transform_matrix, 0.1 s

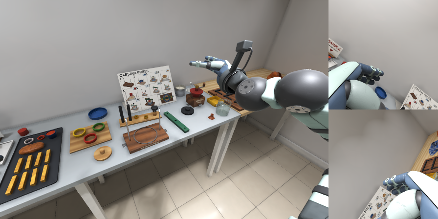R 497 -316 502, 89 45 6, 45 -89 -10, 81, tips 13 -10 103, 18 89 104, 3 90 105, -11 90 102. L 475 236 379, 58 -82 -1, -82 -58 4, 81, tips 13 10 103, 18 -89 104, 3 -89 105, -11 -90 102. Base. Head -23 35. Camera 134 -35 628, 75 -33 -57, -40 -92 0
right matrix: -0.010 0.453 0.891 0.497 -0.116 -0.886 0.449 -0.316 0.993 -0.099 0.062 0.502; gripper: 0.081; thumb: 0.013 -0.010 0.103; index: 0.018 0.089 0.104; middle: 0.003 0.090 0.105; ring: -0.011 0.090 0.102
left matrix: 0.038 -0.817 0.575 0.475 0.009 -0.575 -0.818 0.236 0.999 0.036 -0.015 0.379; gripper: 0.081; thumb: 0.013 0.010 0.103; index: 0.018 -0.089 0.104; middle: 0.003 -0.089 0.105; ring: -0.011 -0.090 0.102
base: 0.000 0.000 0.000
head: -0.409 0.602

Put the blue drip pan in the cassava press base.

right matrix: -0.010 0.453 0.891 0.497 -0.116 -0.886 0.449 -0.317 0.993 -0.099 0.062 0.502
